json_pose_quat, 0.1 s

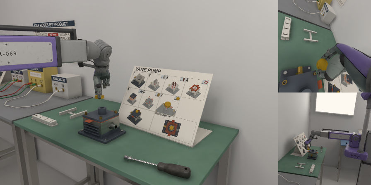R 649 166 972, -5 -8 -100, 50 86 -10, 37, tips 15 19 122, 23 70 123, 6 71 123, -8 29 64, -17 31 57. Base. Camera 104 -678 1235, 67 70 -25, 72 -69 -1
{"arm": {"position": [0.649, 0.166, 0.972], "rotation": [0.014, -0.258, -0.965, 0.046], "gripper": 0.037, "thumb": [0.015, 0.019, 0.122], "index": [0.023, 0.070, 0.123], "middle": [0.006, 0.071, 0.123], "ring": [-0.008, 0.029, 0.064], "little": [-0.017, 0.031, 0.057]}, "base": [0.000, 0.000, 0.000]}

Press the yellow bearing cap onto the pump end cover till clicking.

{"arm": {"position": [0.622, 0.114, 0.971], "rotation": [0.019, -0.257, -0.964, 0.060], "gripper": 0.022, "thumb": [0.016, 0.031, 0.119], "index": [0.023, 0.065, 0.122], "middle": [0.006, 0.065, 0.121], "ring": [-0.008, 0.030, 0.063], "little": [-0.016, 0.031, 0.058]}}
